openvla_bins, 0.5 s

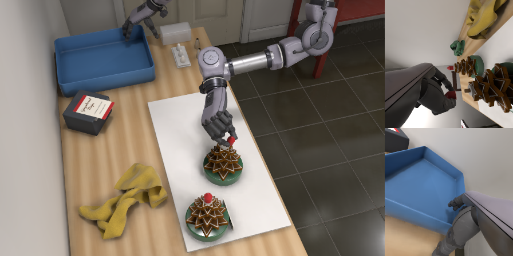R -196 -356 1581, 1 62 78, -100 5 -3, 96, tips 15 -12 123, 26 105 124, 5 106 125, -16 106 122, -40 102 103. L 102 31 1105, 61 79 11, 58 -53 62, 5, tips 14 -32 124, 22 -59 125, 5 -45 63, -12 -42 56, -28 -40 51. Base. Camera 1062, -1 -63 -78

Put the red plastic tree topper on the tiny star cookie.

128 128 128 128 128 128 255 128 128 128 128 128 128 128 128 128 128 128 128 128 128 128 116 122 136 106 140 111 0 128 128 128 128 128 128 128 128 128 128 128 128 128 128 128 128 128 128
